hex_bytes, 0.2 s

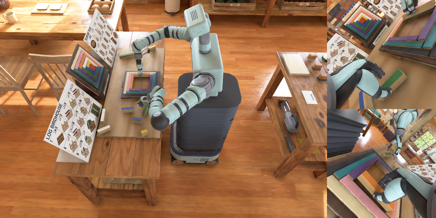R -172 1180 1207, 3 100 -1, 1 -1 -100, 14, tips 13 27 105, 18 54 105, 3 53 105. L -126 1186 912, 0 100 1, 95 0 -31, 35, tips 13 -16 104, 18 -63 106, 4 -63 105. Base. Camera 2048, -1 80 60, 100 1 0

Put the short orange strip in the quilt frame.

8017FF8308067687FAFF4800800800800800800800800800800800800800800800915800800800800800800800800800800800800
